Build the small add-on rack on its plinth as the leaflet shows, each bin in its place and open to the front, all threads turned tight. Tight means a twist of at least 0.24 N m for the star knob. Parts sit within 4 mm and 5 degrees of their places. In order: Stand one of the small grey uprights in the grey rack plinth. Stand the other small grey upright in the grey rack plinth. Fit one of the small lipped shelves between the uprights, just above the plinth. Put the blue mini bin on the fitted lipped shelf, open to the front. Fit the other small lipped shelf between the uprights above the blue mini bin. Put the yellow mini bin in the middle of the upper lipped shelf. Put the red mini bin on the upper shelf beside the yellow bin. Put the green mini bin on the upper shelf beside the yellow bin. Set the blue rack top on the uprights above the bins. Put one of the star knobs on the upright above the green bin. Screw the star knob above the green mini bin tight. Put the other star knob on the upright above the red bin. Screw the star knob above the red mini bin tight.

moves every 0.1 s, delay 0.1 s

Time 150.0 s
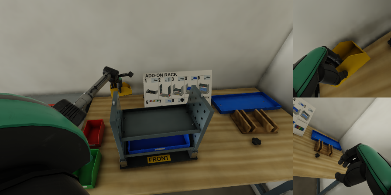C539 R634580265512592538528461588022t515528625i521565626m504565625r487565621l473567609e589590164 L460628428500600502510502400000t516459624i522446625m504448625r488450621l472450610e440578320 E536538

L500498500
hold
hold
L502491495500502500500
L504480490500503500500
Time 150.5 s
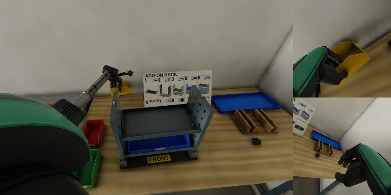C539 R634580265512592538528461588022t515528625i521565626m504565625r487565621l473567609e589590164 L460627427500600501509501400000t516459623i522446625m504448625r488450621l472450610e439577320 E536538

L506466483501505500500t499486495e475496491
L508457478501506500500
L510451475500507500500
L512448474499507500500
L513447475500507500500
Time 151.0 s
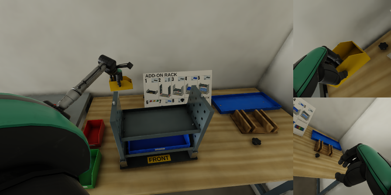C539 R634580265512592538528461588022t515528625i521565626m504565625r487565621l473567609e589590164 L464608417500600503500503400000t516460624i522446625m504448625r488450621l472450610e429575316 E536538

L514447476500506500500
L515448477500504500500
L515447477499504500500
L517447477499504499500
L517447477500503499500
